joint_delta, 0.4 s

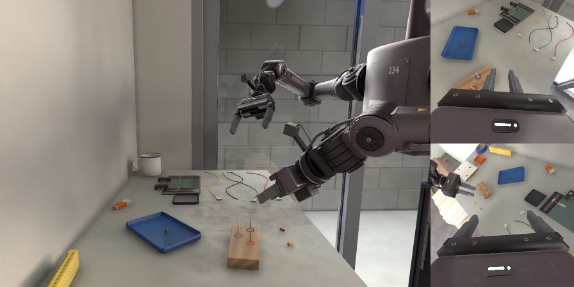R joints 44 78 -30 127 -59 14 -82, 461 -166 224, 36 66 -66, 73 -64 -24, 110. L joints 37 76 -53 129 -33 -8 -106, 460 125 103, 47 -62 -62, -79 -61 2, 27. Torso joints 718. Camera 614 761 330, -5 -98 -17, -100 5 1

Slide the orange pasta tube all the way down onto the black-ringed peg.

R501498499498498499499500 L410556450510612596336500
